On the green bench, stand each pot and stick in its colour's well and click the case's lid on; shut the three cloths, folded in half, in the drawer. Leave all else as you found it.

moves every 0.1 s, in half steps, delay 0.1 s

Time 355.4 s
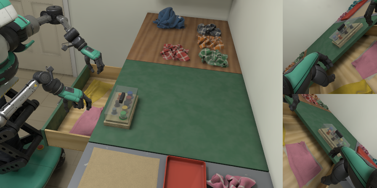C537 R436688463508600501598492518074t515502625i524591626m507591625r490540566l479539559e360668393 L446685537517598493409518537023t515472624i524434625m507434625r490460566l479461560e375643625

R493486485500516498500
R494492491500508500500
R497496497500504500500
hold
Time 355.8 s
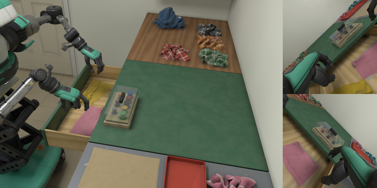C537 R435685460509600501599491508074t515502625i524591626m507591625r490540566l479539559e358666391 L446685537517598493409518537023t515472624i524434625m507434625r490460566l479461560e375642625

hold
hold
B496499500
B486497500
B472493500
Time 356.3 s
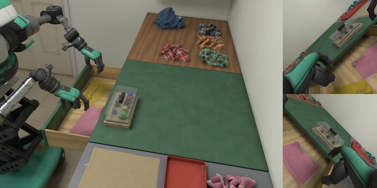C537 R435685460509600501599491508074t515502625i524591626m507591625r490540566l479539559e358666391 L446685537516598493409518537023t515472624i524434625m507434625r490460566l479461560e375642625

B458489500
R489492498 B447487501
B441486501
B442486500
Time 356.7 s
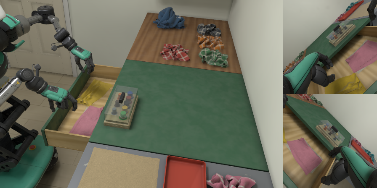C537 R419685459509600501599491508074t515502625i524591626m507591625r490540566l479539559e342666390 L430685536516598493409518537023t515472624i524434625m507434625r490460566l479461560e359642624

B447486500
B456489500
B468492500
B483496500
